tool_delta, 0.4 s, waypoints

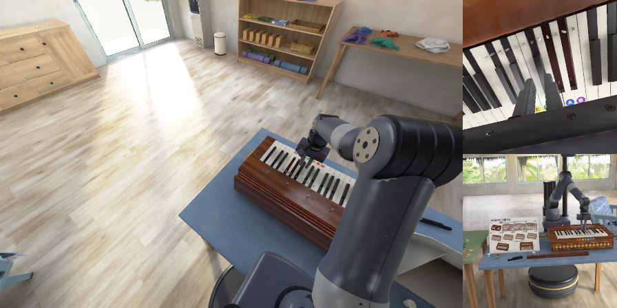R 323 603 429, 2 100 -1, -80 2 60, 16. Base. Camera 775, 0 78 63, 100 0 0

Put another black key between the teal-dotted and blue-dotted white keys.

R500460479500500484500 B500500500
